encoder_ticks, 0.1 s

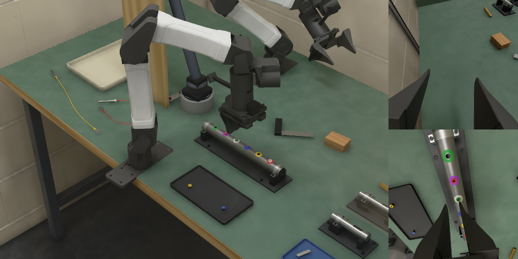R joints 42 -2 111 67 93 48, 229 -119 97, 8 0 -100, 11 99 1, 20. L joints -54 -48 160 38 36 108, 284 332 134, 83 -23 -51, -41 -87 -27, 75. Camera 1075 -1189 1138, -54 58 -61, 74 67 -1
2521,2025,3316,2814,3106,2592,20,1433,1503,3864,2476,2458,3280,75

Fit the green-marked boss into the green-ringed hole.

2521,2027,3317,2809,3106,2592,20,1433,1503,3864,2476,2458,3280,75
